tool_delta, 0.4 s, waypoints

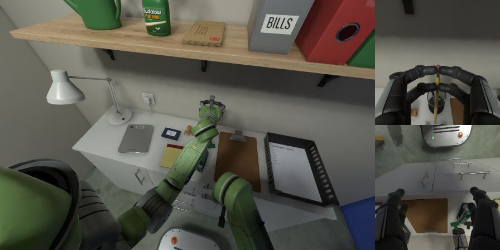R 140 619 167, 11 97 21, -95 4 30, 126, tips 18 -74 147, 18 74 147, -18 74 147, -18 -74 147. L 125 457 543, 25 29 92, 96 0 -26, 1, tips 18 9 130, 18 -8 131, -18 -8 131, -18 9 130. Camera 729, 0 74 67, 100 0 0

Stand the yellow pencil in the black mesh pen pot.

R500500500 L493576587511516544499t500494497i500511494m500510494r500490495
